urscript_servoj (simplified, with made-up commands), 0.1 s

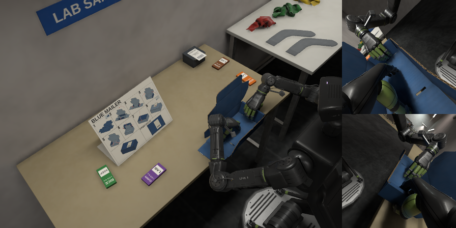R joints 46 38 -40 103 89 -85 -43, 421 -115 874, -3 6 -100, -3 100 6, 24, tips 15 32 123, 21 71 125, 4 72 125, -13 71 122, -28 69 109. L joints 47 30 -42 99 83 -87 -44, 434 74 865, 1 -3 -100, 10 99 -3, 96, tips 15 12 122, 21 -106 124, 4 -107 125, -13 -107 121, -28 -105 102. Torso joints 369. Base. Camera -116 914 2186, 51 -41 -76, -68 -73 -7
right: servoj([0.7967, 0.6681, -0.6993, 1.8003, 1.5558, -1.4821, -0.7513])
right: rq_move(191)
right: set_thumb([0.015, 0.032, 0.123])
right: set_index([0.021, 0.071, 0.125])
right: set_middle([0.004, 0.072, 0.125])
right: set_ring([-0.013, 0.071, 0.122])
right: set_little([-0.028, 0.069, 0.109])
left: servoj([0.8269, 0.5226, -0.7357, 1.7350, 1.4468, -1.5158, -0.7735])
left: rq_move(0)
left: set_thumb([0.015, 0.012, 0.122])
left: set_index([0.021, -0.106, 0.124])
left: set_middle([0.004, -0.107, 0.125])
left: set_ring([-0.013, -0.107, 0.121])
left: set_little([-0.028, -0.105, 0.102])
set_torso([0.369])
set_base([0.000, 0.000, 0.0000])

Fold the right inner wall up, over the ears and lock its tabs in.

right: servoj([0.7998, 0.6714, -0.6920, 1.7856, 1.5800, -1.4990, -0.7522])
right: rq_move(233)
right: set_thumb([0.016, 0.039, 0.121])
right: set_index([0.020, 0.060, 0.123])
right: set_middle([0.004, 0.065, 0.124])
right: set_ring([-0.013, 0.067, 0.121])
right: set_little([-0.028, 0.067, 0.109])
left: servoj([0.8045, 0.5264, -0.7418, 1.7228, 1.4342, -1.5019, -0.7832])
left: rq_move(19)
left: set_thumb([0.017, 0.009, 0.123])
left: set_middle([0.001, -0.101, 0.127])
left: set_little([-0.028, -0.106, 0.102])
set_base([0.000, 0.000, 0.0002])
